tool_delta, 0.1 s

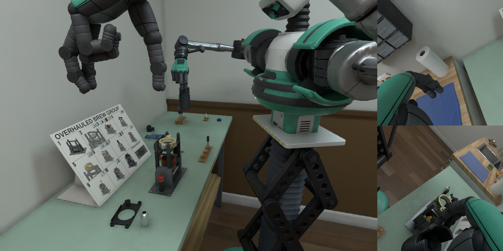R -23 206 1061, 1 100 0, -5 0 -100, 46, tips 16 16 124, 24 76 125, 7 77 125, -10 43 56, -22 42 51. L -88 47 300, 0 100 0, 100 0 -9, 80, tips 15 1 124, 24 -94 126, 7 -95 126, -10 -40 66, -22 -39 59. Base. Camera 551, -1 35 94, 100 2 0

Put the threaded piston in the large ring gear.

R492535504500500479485t501522496i499489498m500488497r500500500l501500500 L500500500500500500501t500500500i500500500m500500500r500500500l500500500 B500500500
